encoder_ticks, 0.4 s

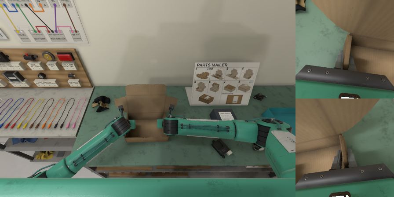R joints 50 35 -92 110 13 -75 89, 525 -105 38, 58 1 -81, 0 -100 -1, 16. L joints 14 25 -47 111 1 -80 53, 517 126 30, 55 1 -84, 2 -100 0, 9. Torso joints 711. Base. Head 0 50. Camera 127 1 738, 64 0 -77, 0 -100 0
2614,2442,997,3302,2201,1194,3062,16,2202,2333,1510,3309,2060,1137,2647,9,711,0,0,2048,2049,2617

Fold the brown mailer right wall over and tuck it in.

2606,2437,993,3280,2197,1203,3058,15,2191,2339,1501,3295,2038,1184,2651,0,709,0,0,2048,2049,2617
